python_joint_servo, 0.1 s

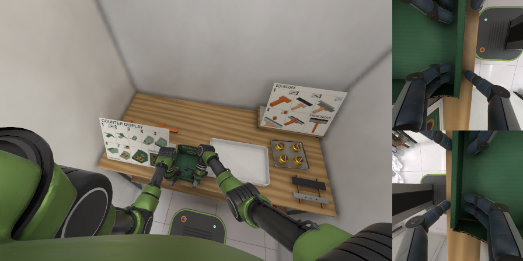R joints -35 19 45 33 -104 20, 343 83 28, -19 24 -95, 98 11 -17, 26, tips 0 -22 146, 12 21 147, -12 20 147. L joints 1 -8 82 6 -109 -8, 343 190 22, 10 -18 -98, -99 5 -11, 25, tips 0 21 145, 12 -21 146, -12 -21 147. Torso joints 830. Base. Head 12 58. Camera 102 16 1002, 52 11 -85, 21 -98 0
right.servo_j([-0.603, 0.338, 0.786, 0.581, -1.820, 0.347])
right.gripper.move(0.026)
right.move_thumb(0.000, -0.022, 0.146)
right.move_index(0.012, 0.021, 0.147)
right.move_middle(-0.012, 0.020, 0.147)
left.servo_j([0.014, -0.131, 1.438, 0.098, -1.906, -0.134])
left.gripper.move(0.025)
left.move_thumb(0.000, 0.021, 0.145)
left.move_index(0.012, -0.021, 0.146)
left.move_middle(-0.012, -0.021, 0.147)
torso.move(0.830)
base.move(0.000, 0.000, 0.000)
head.move(0.207, 1.011)

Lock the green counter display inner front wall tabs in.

right.servo_j([-0.636, 0.138, 1.175, 0.586, -1.784, 0.523])
right.move_middle(-0.012, 0.021, 0.147)
left.servo_j([-0.015, -0.256, 1.625, 0.115, -1.811, -0.044])
left.gripper.move(0.026)
left.move_index(0.012, -0.020, 0.146)
left.move_middle(-0.012, -0.020, 0.146)
